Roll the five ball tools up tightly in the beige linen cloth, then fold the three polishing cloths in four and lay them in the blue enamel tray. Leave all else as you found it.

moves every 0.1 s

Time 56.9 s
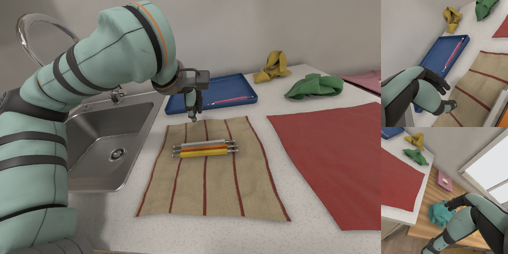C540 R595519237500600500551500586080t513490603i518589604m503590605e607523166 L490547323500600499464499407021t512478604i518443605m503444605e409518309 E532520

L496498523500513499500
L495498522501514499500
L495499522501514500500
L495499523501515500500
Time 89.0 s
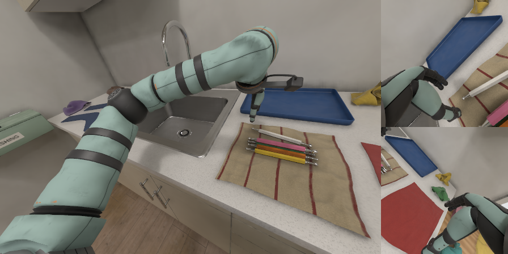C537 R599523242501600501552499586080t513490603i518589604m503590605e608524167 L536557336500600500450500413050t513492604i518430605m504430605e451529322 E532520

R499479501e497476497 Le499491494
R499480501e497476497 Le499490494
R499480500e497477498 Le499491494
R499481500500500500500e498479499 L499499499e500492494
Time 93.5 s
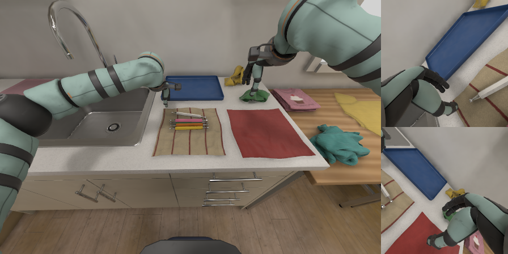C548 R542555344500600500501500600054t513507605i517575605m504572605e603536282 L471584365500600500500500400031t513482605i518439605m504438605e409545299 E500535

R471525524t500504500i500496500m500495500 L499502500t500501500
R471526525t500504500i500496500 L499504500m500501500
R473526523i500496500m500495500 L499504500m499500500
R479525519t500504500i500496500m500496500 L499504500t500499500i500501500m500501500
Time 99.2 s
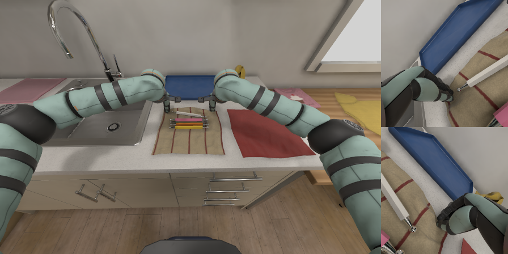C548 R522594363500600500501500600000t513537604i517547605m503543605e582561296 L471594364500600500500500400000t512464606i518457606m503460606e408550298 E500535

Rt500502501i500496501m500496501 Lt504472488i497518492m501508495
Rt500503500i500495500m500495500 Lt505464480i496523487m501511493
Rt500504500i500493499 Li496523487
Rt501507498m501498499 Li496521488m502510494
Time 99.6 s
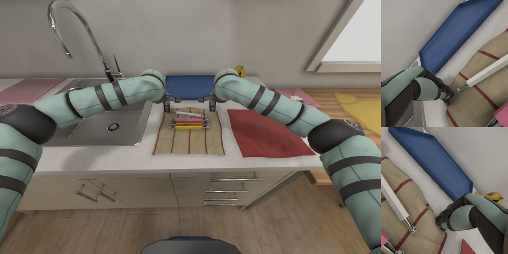C548 R522594363500600500501500600000t512537605i518545606m503540606e582561296 L471595364500600500499500400000t512457604i518461605m504461605e408551298 E500535

Rt502519493i498485494m501493497 Lt506470482
Rt504531484i497478489m502489494 L500499499
Rt505534481i495478488m502488493
hold
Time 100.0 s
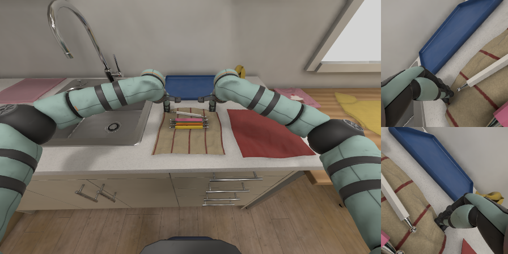C549 R522594363500600500501500600000t512545603i519538604m503535604e582561296 L471595364500600500499500400000t512457603i518460605m503462604e408551298 E500535

Rt506527484m501492495 Lt506471483
hold
Rt506524485
hold
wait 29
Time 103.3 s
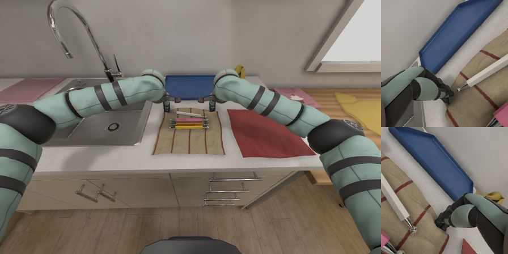C549 R522595363500600500501500600000t511548602i518537604m504532602e582561296 L471595363500600500499500400000t512456603i518460605m503463604e408551298 E500535

R500496499 L500496499
R500494499t505520489i497485492m500497499 L500494499t505476487i497518491m501507496
R500492499t503504497i499496497m500506501 L500492498t503493496i499506497m500500499
R500491498t502494502i500501500m499508503 L500492498t501503500i499501499m500498500
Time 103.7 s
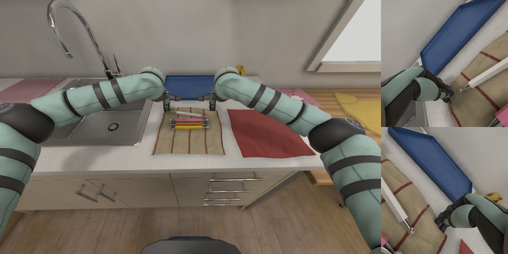C549 R522593363500600500501500600000t511547602i518538604m504533601e582560296 L471592363500600500500500400000t512457603i519459605m503461605e408550298 E500535

R500492498t502487502i500507501m499513503 L500493498t501511501i499494500m500492500
R500494498t501488503i500505502m499511505 L500494498t500509501i500497501m500496501
R500495498t501483503i500509501m499514504 L500495498t500514501i501493501m499491501
R500495497t501486504i500506501m499512505 L500495497t499511502i501497501m500494502
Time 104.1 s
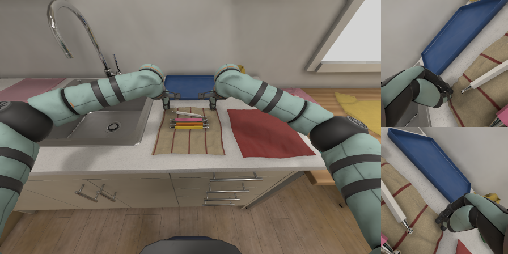C549 R522591362500600500501500600000t511546600i518540604m504534599e582559296 L470591363500600500500500400000t512460602i519454606m503458604e408548298 E500535

R500495496t500481504i501512502m499516506 L500495496t499514502i501492501m499489502
R500495496t500484504i501508503m498512507 L501495496t500505501i499497500m500496501
R500495496t500478504i502514504m498519508 L500495496t500508500i499493499m500493500
R500495496t499482504i502510504m498515508 L500495496t501502500i499499499m501498499
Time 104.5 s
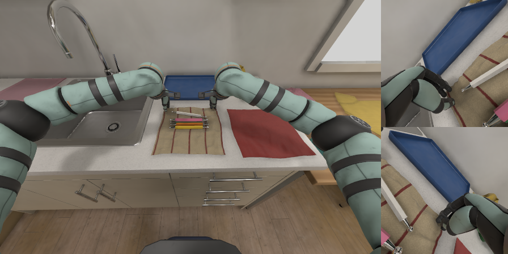C549 R522589361500600500501500600000t512544598i518541603m504534597e582558296 L470589362500600500499500400014t511474604i519447606m503448606e407547297 E500535

R500496496t499477504i503515504m497517507 L500496496t501506500i500494499m501494499
R500496496t498482504i503511504m497516508 L500496497t501502501i499498500m500498500
Rt497481503i501510501m497514506 L500496497t501507501i499493500m500493501
R501497497t499494501i499502500m500507502 L500497497t500503500i499497500m500497500
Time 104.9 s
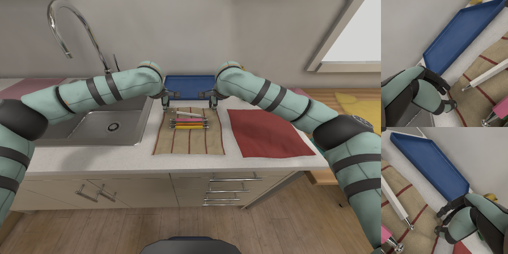C549 R521588360500600500501500600016t510524602i521555607m501551605e583558296 L471588361500600500499500400024t513479605i518442606m503442606e407547297 E500535

R501497497t500492501i499507499m500510501 L500498497t500507500i500493500m500493500
Rt501489501i499510499m501513500 Lt500508500i500492500m500492500
Rt501489501i498511499m501512500
Rt501493501
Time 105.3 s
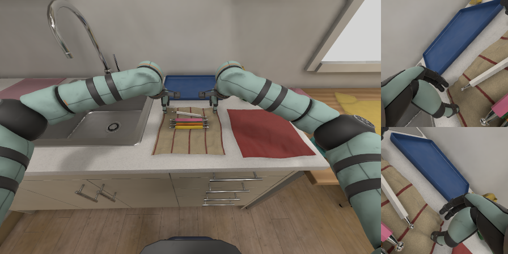C549 R522588360500600500501500600039t511513603i519565606m502565606e583558296 L471588360500600500500500400040t512486605i518434606m503434606e406547297 E500535

Lt500502500
Rm501501500
Rt501500501
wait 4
R500501498 L500500498
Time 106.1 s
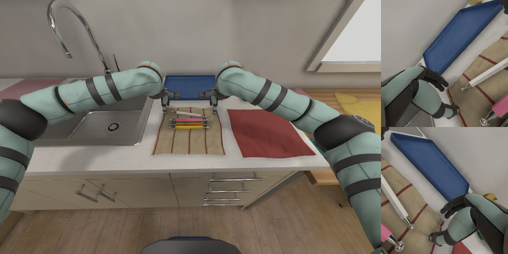C549 R522588360500600500501500600042t512512605i518567606m503566606e583558296 L471588360500600500499500400041t512488605i518434606m503434606e406547297 E500535

R500503498 L500503498
R500506499 L500506498
R500508499 L500508498
R500508498 L500508499
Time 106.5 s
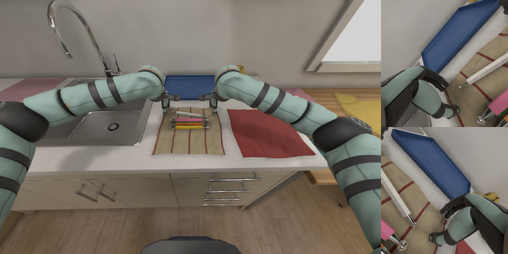C549 R522591360500600500501500600042t512512605i518567606m503566606e583559295 L471591360500600500499500400041t512488605i518434606m503434606e406548297 E500535

R500507498 L500507499
R500505499 L500505498
R500503499 L500503498
R500501498 L500501499
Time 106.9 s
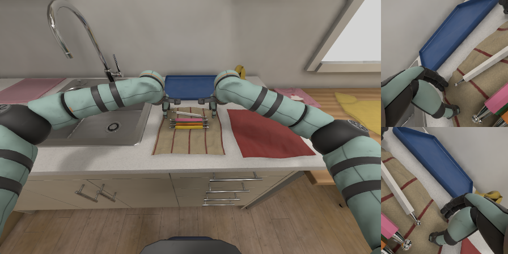C549 R522594360500600500501500600042t512512605i518567606m503566606e583561295 L470594360500600500500500400041t512488605i518434606m503434606e406550297 E500535

R500500498
hold
Rm500500499
Lm500499500
R500500499
hold
Ri499499500
Rt501502500i499497500m500498501 Lt500499500
Rt501506499i500496499m500499500 L500499499t501494500i500504500m500502500
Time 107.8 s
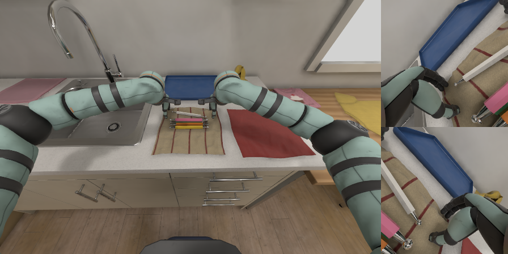C548 R522594360500600500501500600041t512512605i517566606m503566605e584561295 L471594360500600500499500400041t512487605i518434605m503433605e406550297 E500535

R500500498t501513498i500492499m500497500 L500499498t501489498i500507499m500504499
Rt501518497i500489498m500494499 Lt501484497i500511498m500506499
R500500497t501515497i500490498m500494499 L500499497t501485497i500511498m500507499
Rt501511497i500492498m500494499 Lt501489497m500506499
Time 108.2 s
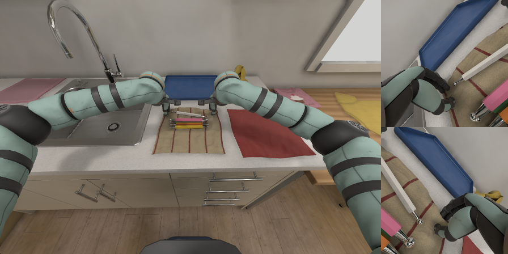C549 R521594359500600500501500600015t514530602i518554603m503560604e584561295 L471594359500600500499500400015t514471602i518446604m503440604e406550297 E500535

R501499497i500494500m500495500 Lt500493498i500506499m500506499
Rt500502500i500497500m500496500 L500499497t500497500m500504500
R500498498t500502500i500497500m500497500 Lm500503500
R500499497m500497500 L500498498i500501500m500502500
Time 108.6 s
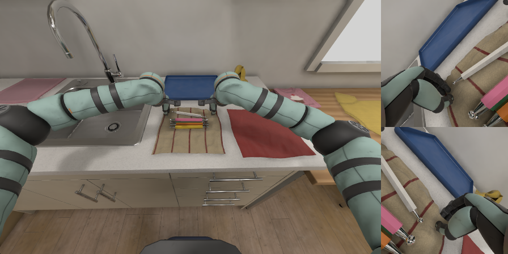C549 R522595359500600500501500600007t514533601i518550603m503555604e584561295 L470595359500600500500500400007t514467601i518450603m503445604e405550297 E500535

Rt499499501i500500501 L500498498t499501501i500500501
R500498498t499496502i500502501m500500501 Lt499503502i500499502m500501501
Rt499495502 Lt499511503i500493502m500497502
Ri500502501m500500501 Li500494501
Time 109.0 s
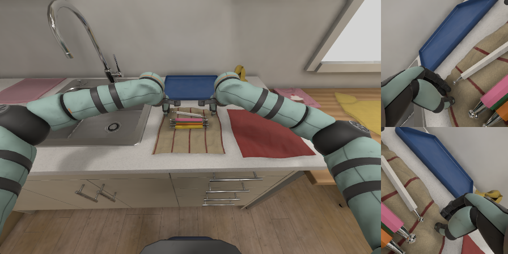C548 R522594358500600500501500600009t513531603i518550604m503554604e584561295 L470594359500600500500500400011t513471603i518448605m503446605e405550297 E500535

Rt500497501i500502501 Li500494501
Rt500497501 Lt500504500
Rt500493502i500505501m500503501 Lt500503500i500499500m500498500
Ri500507501m500504501 Lt500503500
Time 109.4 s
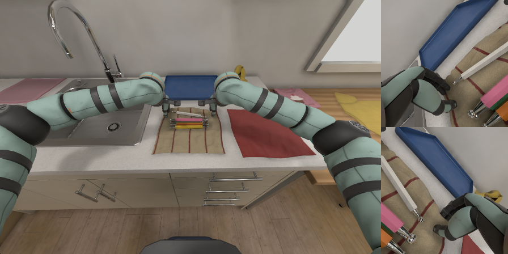C548 R522594358500600500501500600016t513526604i518553605m503555605e584561295 L470594359500600500499500400022t513478604i518443605m503444605e405550297 E500535

Ri500507501m500504501 Lt500501500m500498500
Rt500496500
Ri500503500m500502500
Rt499497500
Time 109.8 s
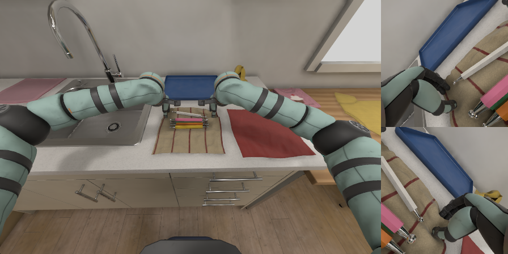C548 R522594358500600500501500600024t513522604i518558605m503558605e584561295 L471594359500600500499500400022t513478604i518443605m503443605e405550297 E500535

Lt500501501m500499501
hold
Ri500500501
L500497499
Rm500500501 L500495500t500502500
Rt500501500i501499500m500499500 L500495500t500503500i500498500m500498500
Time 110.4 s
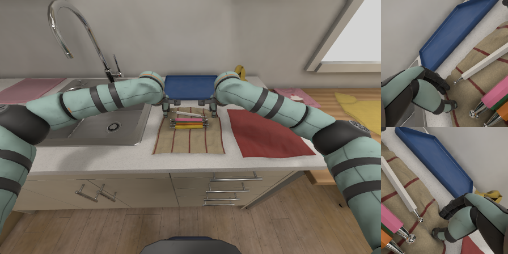C548 R522594358500600500501500600025t512521605i517558606m503558605e584561295 L470594359500600500499500400023t513479605i518443605m503442606e405550297 E500535

L501496500t500500499i500499500m500500499
Rm500499500 L501497501499501500500t500503499i500496500m500497499
Lt500501500i500499500m500500499
L500499500t500505500i500496500m500496500
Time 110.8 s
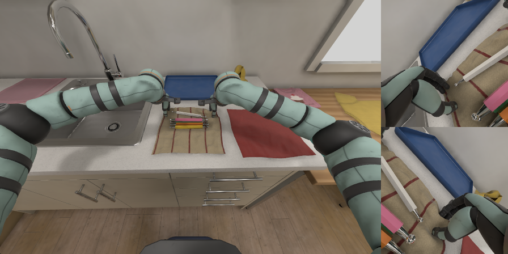C548 R522594358500600500501500600023t512522605i518557606m503557605e584561295 L471593359500600499499499400028t512481604i518440605m503440605e406549297 E500535

Ri500499500 L500499500t500502500i500499500m500499500
R500501499 L501499500499500500500t500505500i500495500m500495500
L501498500t500501500i500499500m500499500
L501498500t500505500i500494500m500494500
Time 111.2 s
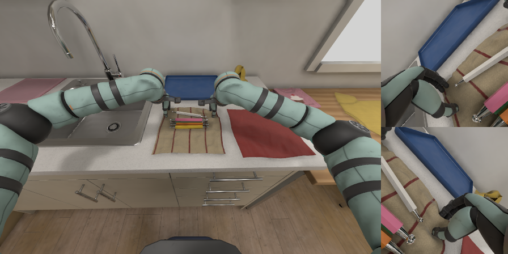C548 R522594358500600500501500600022t512522605i518557606m503557605e584561295 L471593360500600498499498400035t512485604i518437605m503437605e407549298 E500535

L500499500i500496500
L500499500
Ri499500500
Ri499500499
hold
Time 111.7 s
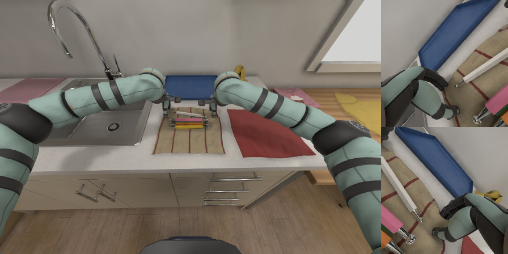C548 R522594358500600500501500600022t512522605i518556605m503557605e584561295 L471593360500600498499498400043t512488604i518433605m503432605e407549298 E500535

Rt501501500
hold
Ri500500501
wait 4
Ri501501500
hold
R500500498
hold
Rt500499500m501500500
hold
hold
hold
R500499499
Rm499500500
R500498499
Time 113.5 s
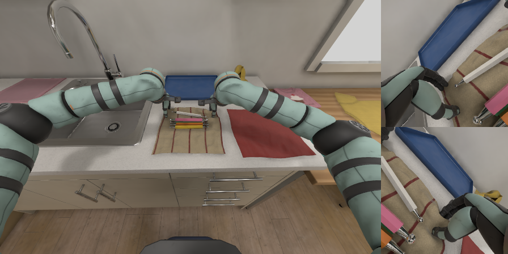C549 R522594358500600500501500600022t513522605i518557605m504556605e584561295 L471593360500600498499498400043t512488604i518433605m503432605e407549298 E500535

hold
hold
hold
hold
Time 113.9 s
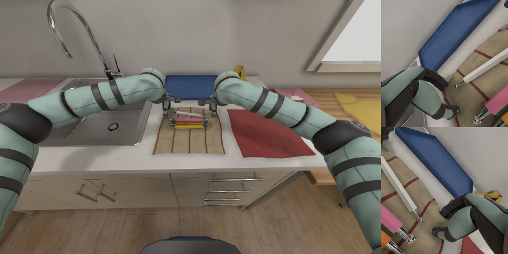C549 R522594358500600500501500600022t513522605i518557605m503556605e584561295 L471593360500600498499498400043t512488604i518433605m503432605e407549297 E500535

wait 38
Rm500501500
Rt500498500i500502500m500502500
hold
hold
hold
hold
Rt500501500i500499500
Rt500506499i499497499m500498499
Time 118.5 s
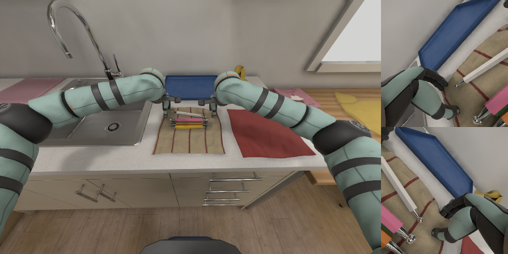C549 R522594358500600500501500600025t513521605i518558605m503558605e584561295 L471593360500600498499498400043t512488604i518433605m503432605e407549297 E500535

Rt500503500i500497500m500497500
Rt500505499i500497500m500498500
Rt501514496i500491498m500496499
Rt500501500i500499500m500499500
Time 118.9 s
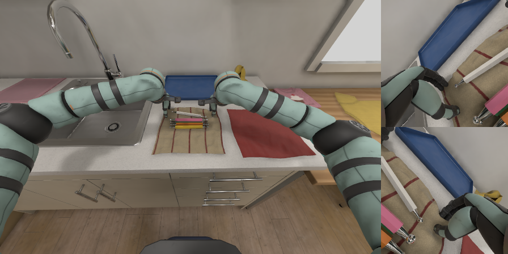C549 R522594358500600500501500600010t513531602i518552604m503555604e584561295 L471593360500600498499498400043t512488604i518433605m503432605e407549297 E500535

Rt501507498i499495498m500497499
Rt499494502i500503501m500500501
Rt500498500i500500501
Rt500502500i500498500m500499500
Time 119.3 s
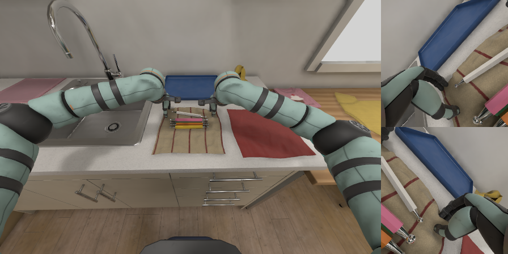C549 R522594358500600500501500600012t513528603i518552605m503554605e584561295 L471593360500600498499498400043t512488604i518433605m503432605e407549297 E500535

Rt501509498i500493498m500496499
Rt501514495i500490496m500494497
R500499499t500497501i500501501m501500500
Rt500499500i500500501m500499500
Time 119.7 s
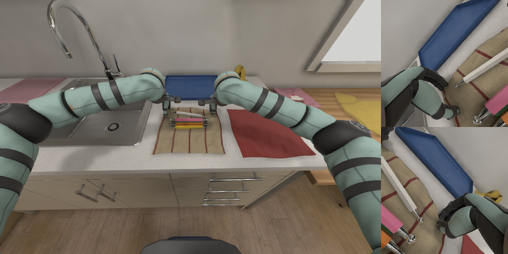C549 R522594358500600500501500600001t513535602i518547603m503550603e584561295 L471593360500600498499498400043t512488604i518433605m503432605e407549297 E500535

Rt500504499i500497499m500499500
Rt499494502i500503501m500501501
hold
Rt499492502i500505501
hold
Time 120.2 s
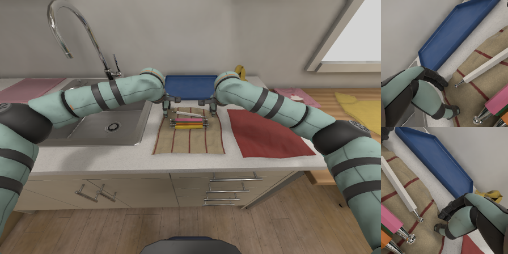C549 R522594358500600500501500600010t512528604i518551605m504551605e584561295 L471593360500600498499498400043t512488604i518433605m503432605e407549297 E500535

Rt500499500
hold
hold
R500499498501500500500
R500499498502500500500
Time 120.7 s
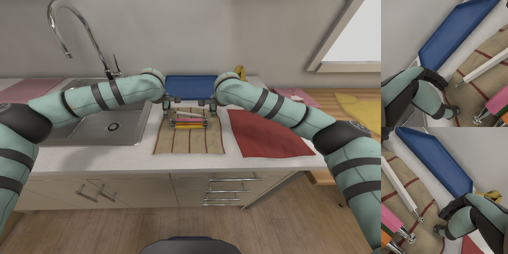C549 R522594358500600501501499600012t512527604i518552605m504552605e584561295 L471593360500600498499498400043t512488604i518433605m503432605e407549297 E500535

R500500498502500500500
R500500499502499500500
R500500499
Rt501499501
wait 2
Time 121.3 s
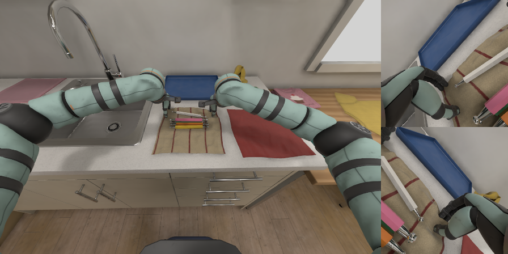C548 R522594358500600503500497600012t513528604i518552605m504552605e585562294 L471593360500600498499498400043t512488604i518433605m503432605e407549298 E500535

hold
Rt500501500i500498500m500498500
Rt500505499m500499500
Rt501512496i500494498m500497499
Rt502518493i499490496m500495497
Rt502517493i499490496m500494498
